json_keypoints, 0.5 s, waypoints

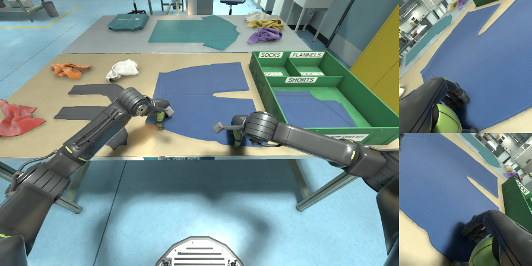R 493 -135 818, 6 0 -100, 100 0 6, 45, tips 15 16 125, 21 77 125, 4 77 125, -12 77 122, -28 80 109. L 577 140 817, 6 -1 -100, -95 30 -6, 45, tips 15 -16 125, 21 -77 125, 4 -76 125, -12 -77 122, -28 -80 109. Base. Head 0 50. Camera 100 0 1313, 64 0 -77, 0 -100 0
{"right": {"points": [485.4, -134.9, 937.4, 460.4, -135.3, 815.6, 525.5, -135.2, 819.7], "thumb": [15.2, 16.5, 124.5], "index": [20.8, 77.0, 125.1], "middle": [4.2, 76.5, 124.8], "ring": [-12.2, 77.4, 121.6], "little": [-27.5, 79.7, 109.1]}, "left": {"points": [570.6, 141.7, 936.4, 546.4, 150.1, 814.7, 608.4, 130.4, 818.5], "thumb": [15.0, -16.5, 124.6], "index": [20.8, -76.8, 125.4], "middle": [4.3, -76.5, 125.2], "ring": [-12.3, -77.4, 121.5], "little": [-27.5, -79.8, 109.1]}, "base": [0.0, 0.0, 0.000], "head": [0.001, 0.872]}

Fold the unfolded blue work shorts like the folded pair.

{"right": {"points": [485.8, -135.0, 934.4, 468.4, -135.4, 813.1, 518.1, -135.3, 816.2], "thumb": [16.2, 32.7, 121.5], "index": [20.8, 70.0, 124.1], "middle": [4.2, 73.5, 123.8], "ring": [-12.2, 72.4, 121.6], "little": [-27.5, 73.7, 109.1]}, "left": {"points": [569.8, 141.9, 932.5, 556.3, 146.9, 811.4, 597.8, 133.7, 814.0], "thumb": [16.8, -36.7, 120.4], "index": [20.8, -66.8, 123.4], "middle": [4.3, -71.5, 124.3], "ring": [-12.2, -71.4, 121.5], "little": [-27.5, -72.8, 109.1]}, "base": [0.1, 0.7, 0.000], "head": [-0.011, 0.875]}
